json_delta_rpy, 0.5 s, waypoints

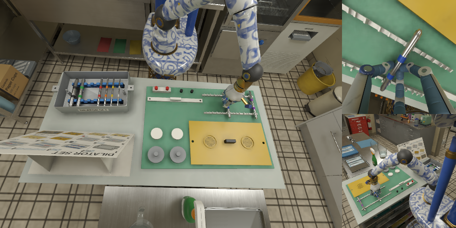R 406 351 32, 0 0 -100, 2 -100 0, 8, tips 0 -21 146, 8 5 143, -4 5 145. Base. Camera 811 1 732, -42 7 -91, -2 100 8

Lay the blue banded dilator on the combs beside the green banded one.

{"arm": {"position": {"x": 0.0, "y": -7.2, "z": 32.4}, "grip": 0.00, "thumb": {"thumb_x": 0.0, "thumb_y": 13.9, "thumb_z": -7.0}, "index": {"index_x": -8.4, "index_y": -6.2, "index_z": -5.2}, "middle": {"middle_x": 10.5, "middle_y": -11.5, "middle_z": -8.6}}, "base": {"forward": 0.1, "left": 0.1, "turn_left": 0.0}}
